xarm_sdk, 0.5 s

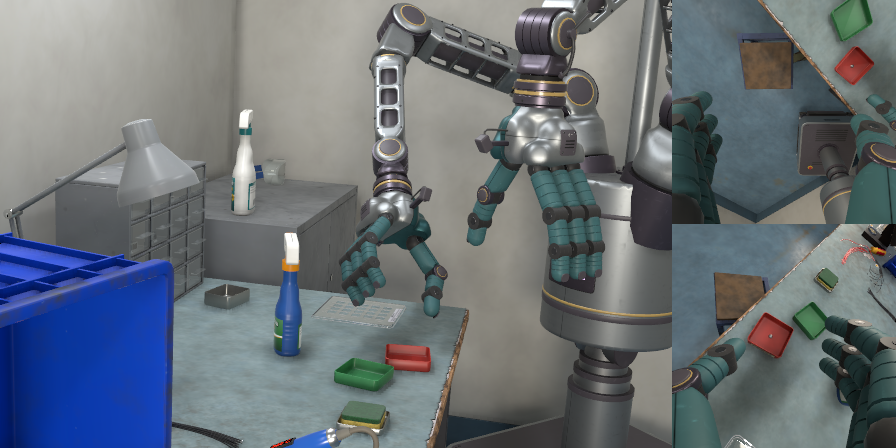R 794 137 118, 35 66 -66, 93 -17 33, 118, tips 0 -75 232, 37 72 234, 0 72 234, -37 72 234. L 752 414 274, 0 0 -100, 0 -100 0, 202, tips 0 120 232, 37 -117 234, 0 -117 234, -37 -117 234. Camera 1766 1417 578, -53 -83 -20, -85 53 5
right.set_servo_cartesian([793.8, 136.9, 118.4, 153.8, -42.4, 98.1])
right.set_gripper_position(498)
right.move_thumb(0.0, -74.7, 231.9)
right.move_index(36.8, 71.7, 234.4)
right.move_middle(0.0, 71.7, 234.4)
right.move_ring(-36.8, 71.7, 234.4)
left.set_servo_cartesian([752.4, 414.3, 274.1, 180.0, 0.0, 0.0])
left.set_gripper_position(850)
left.move_thumb(0.0, 119.5, 231.8)
left.move_index(36.8, -116.9, 234.5)
left.move_middle(0.0, -116.9, 234.5)
left.move_ring(-36.8, -116.9, 234.5)

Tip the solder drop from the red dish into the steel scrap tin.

right.set_servo_cartesian([806.8, 199.5, 84.9, 155.0, -50.6, 85.1])
right.set_gripper_position(499)
right.move_thumb(0.0, -75.2, 231.8)
right.move_index(36.9, 72.0, 234.4)
right.move_middle(0.0, 72.0, 234.4)
right.move_ring(-36.9, 72.0, 234.4)
left.set_servo_cartesian([752.5, 414.2, 274.2, 180.0, 0.0, 0.0])
